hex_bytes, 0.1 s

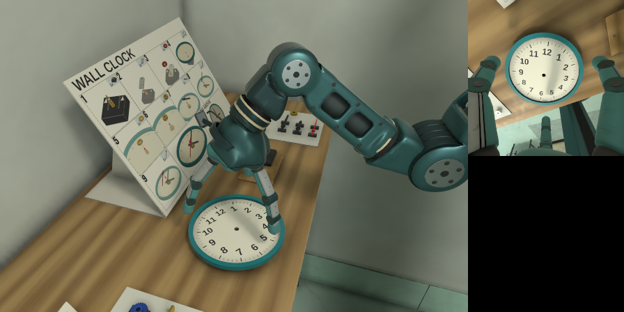R -2 414 448, -4 100 0, 97 4 24, 148, tips 0 -84 153, 73 42 152, -73 42 152. Base. Camera 1354, -1 58 81, 100 2 0

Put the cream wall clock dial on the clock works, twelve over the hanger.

7F77FD8527E87F27F6000800800800800800800800800800800800800
